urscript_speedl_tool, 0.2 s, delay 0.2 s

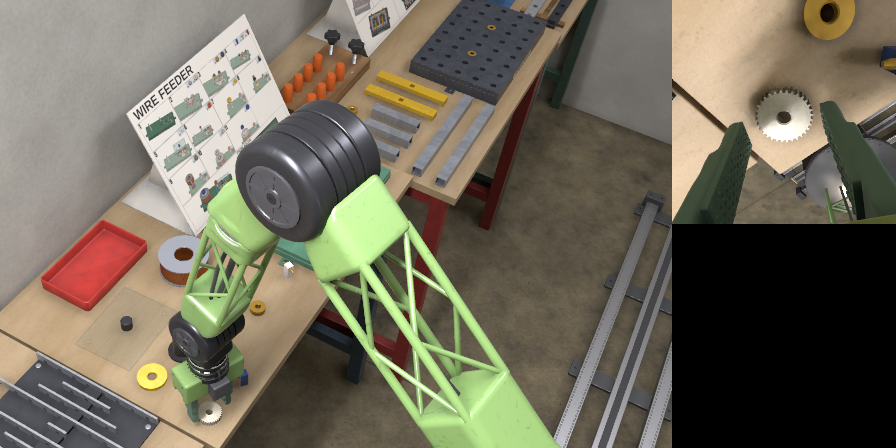R -98 1327 804, 0 100 0, 80 0 59, 53. Base. Camera 1352, 7 72 69, 100 -9 0

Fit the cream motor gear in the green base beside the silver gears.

speedl(in_tool([0.003, 0.003, 0.038, 0.00, 0.00, 0.00]), a=5)
rq_move(125)
set_base([0.000, 0.000, 0.00])
